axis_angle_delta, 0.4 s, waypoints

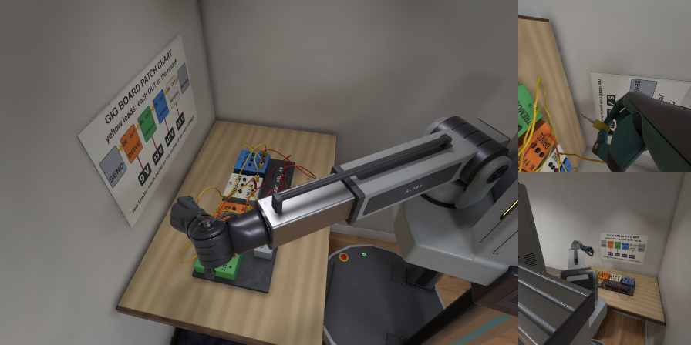R 638 317 274, 10 -77 -63, 99 12 1, 0, tips 19 36 104, 19 58 104, 7 32 69, -8 28 64, -17 31 57. Base. Camera 322 685 902, 25 -64 -72, -94 -35 -1

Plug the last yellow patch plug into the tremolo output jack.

position: -6.5 0.0 -4.2; rotation: -0.85 -0.10 0.51 16.1; thumb: 0.0 1.0 -0.6; index: 0.3 -1.2 -0.8; middle: 0.0 0.0 0.0; ring: 0.0 0.0 -0.1; little: 0.1 0.0 0.1
base: 0.0 0.0 0.0
